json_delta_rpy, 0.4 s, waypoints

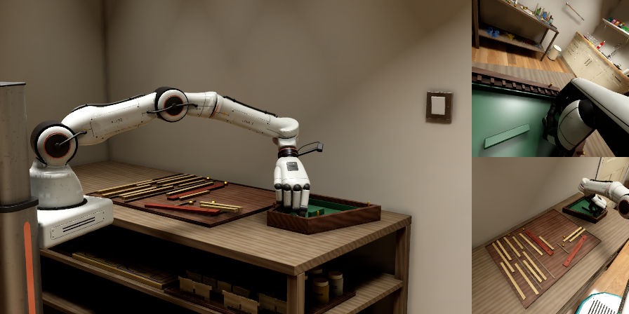R 547 -549 846, 2 -2 -100, -84 -54 0, 0, tips 24 57 152, 27 72 153, 10 64 89, -14 61 80, -31 60 72. Base. Camera -1358 -1353 1414, 87 47 -18, 48 -88 0

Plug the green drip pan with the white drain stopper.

{"arm": {"rotation": {"roll": 0.9, "pitch": 1.2, "yaw": -0.6}, "thumb": {"thumb_x": 1.5, "thumb_y": 7.8, "thumb_z": -0.6}, "index": {"index_x": 0.5, "index_y": -5.9, "index_z": -0.2}, "middle": {"middle_x": 0.0, "middle_y": 0.1, "middle_z": 0.0}, "ring": {"ring_x": -0.3, "ring_y": 1.2, "ring_z": -0.2}, "little": {"little_x": 1.0, "little_y": -0.7, "little_z": 0.7}}, "base": {"forward": 0.5, "left": -0.3, "turn_left": 0.0}}
